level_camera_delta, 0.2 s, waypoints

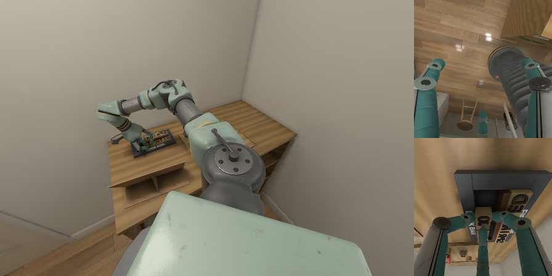R -315 523 512, 28 94 21, -3 -21 98, 31, tips 0 -23 146, 22 13 147, -18 11 146. L -426 323 -129, 0 100 0, 27 0 96, 142, tips 0 82 147, 71 -41 147, -71 -41 147. Base. Head -74 43. Camera 1411, 0 68 73, 100 0 0

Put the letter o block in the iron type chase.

R501499500500500500505t500497500i503501500m497501500 L500500500500500500500 B500500500
